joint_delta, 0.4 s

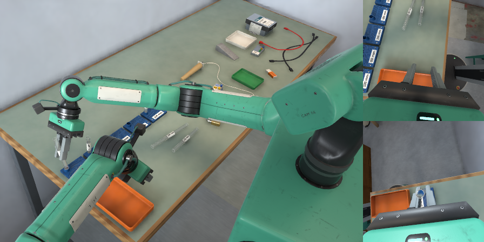R joints 65 15 -56 65 85 -85 -35, 706 -15 88, -10 53 -84, 96 -18 -23, 13. L joints 77 25 -86 113 -94 63 -16, 450 -70 108, -10 -50 -86, -98 20 0, 40. Torso joints 650. Camera 143 459 900, 27 -68 -68, -89 -45 10

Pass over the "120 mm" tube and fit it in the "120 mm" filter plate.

R498502500500500501498487 L500498500499500500501500
